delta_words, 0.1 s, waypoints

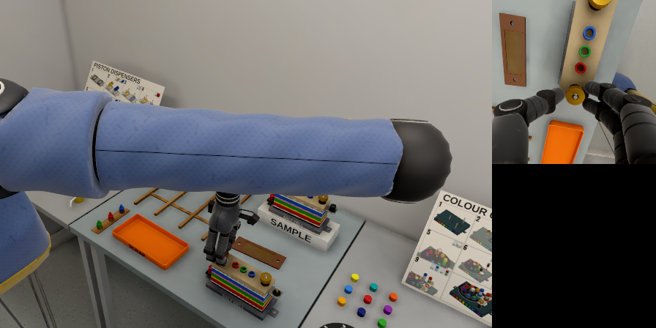R -1 821 781, -1 100 -1, -41 -1 -91, 28, tips 0 -26 176, 15 25 178, -15 25 178. Base. Camera 948, 4 56 83, 100 -7 0

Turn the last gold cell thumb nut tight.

R left 2 up 1 ccw 25 close 1t500500500i500500500m500499500 B500500500
